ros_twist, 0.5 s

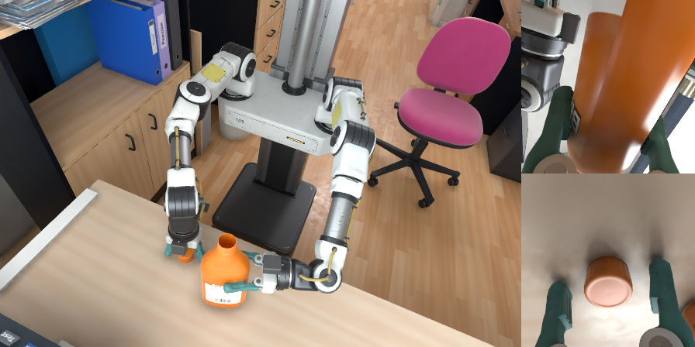R 632 -40 756, 8 2 -100, -24 97 0, 72. L 676 103 877, 37 -93 0, 93 37 -1, 61. Camera 964 212 1512, -65 -18 -73, -38 92 11

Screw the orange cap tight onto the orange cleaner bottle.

right_twist: {linear: {x: 0.001, y: 0.000, z: 0.002}, angular: {x: 0.00, y: 0.00, z: 0.00}}
right_gripper: {position: 0.028}
left_twist: {linear: {x: 0.000, y: 0.000, z: 0.000}, angular: {x: 0.00, y: 0.00, z: 0.00}}
left_gripper: {position: 0.057}
